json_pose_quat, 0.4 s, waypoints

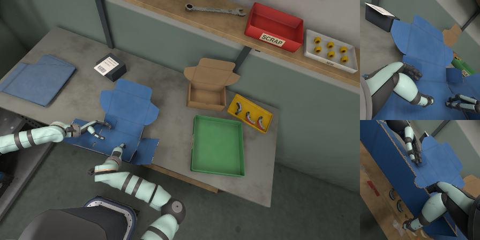R 460 -30 863, 4 -6 -100, 98 21 2, 78, tips 14 -3 104, 17 87 105, 4 88 105. L 541 81 886, -4 -95 -30, -97 -4 26, 53, tips 12 -6 105, 18 -73 105, 4 -71 105. Base. Camera 329 -245 1757, 43 0 -90, 32 -94 15
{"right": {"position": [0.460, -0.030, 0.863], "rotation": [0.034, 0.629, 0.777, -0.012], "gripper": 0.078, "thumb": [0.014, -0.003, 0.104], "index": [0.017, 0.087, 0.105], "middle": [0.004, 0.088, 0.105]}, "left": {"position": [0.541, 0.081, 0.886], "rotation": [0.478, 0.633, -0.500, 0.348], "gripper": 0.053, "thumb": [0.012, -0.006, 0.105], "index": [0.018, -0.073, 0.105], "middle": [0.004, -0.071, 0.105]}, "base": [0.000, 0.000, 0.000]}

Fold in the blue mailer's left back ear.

{"right": {"position": [0.457, -0.030, 0.853], "rotation": [0.021, 0.628, 0.778, -0.025], "gripper": 0.063, "thumb": [0.013, -0.003, 0.104], "middle": [0.005, 0.070, 0.107]}, "left": {"position": [0.534, 0.141, 0.904], "rotation": [0.476, 0.636, -0.498, 0.347], "gripper": 0.055, "index": [0.018, -0.072, 0.106], "middle": [0.003, -0.074, 0.105]}}
